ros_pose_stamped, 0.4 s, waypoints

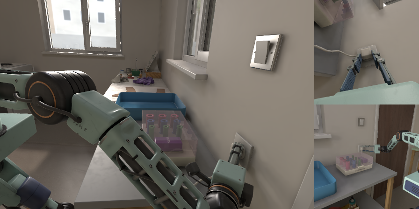R 786 -61 120, 59 81 -2, 2 1 100, 39. Base. Camera 503 -469 415, 9 94 -32, 100 -8 5
pose: {position: {x: 0.7861, y: -0.0606, z: 0.1203}, orientation: {x: 0.226, y: 0.678, z: 0.666, w: 0.214}}
gripper: {position: 0.0386}
base: {forward: 0.0000, left: 0.0000, turn_left: 0.000}

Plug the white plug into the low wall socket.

pose: {position: {x: 0.7840, y: -0.0605, z: 0.1213}, orientation: {x: 0.223, y: 0.676, z: 0.670, w: 0.211}}
gripper: {position: 0.0538}
base: {forward: -0.0010, left: 0.0002, turn_left: 0.000}
